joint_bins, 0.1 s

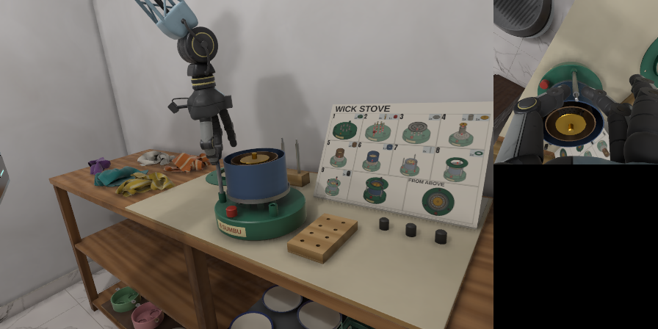R joints -20 29 -14 116 16 34 -54, 643 103 209, 4 4 -100, 64 76 6, 19, tips 0 -21 175, 30 102 173, 0 21 178, -30 103 172. Torso joints 597. Camera 294 -673 419, 47 83 -28, 85 -52 -12

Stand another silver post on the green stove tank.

128 127 128 128 128 129 128 37 128 128 128 128 130 126 128 127 128 128 130 126 128
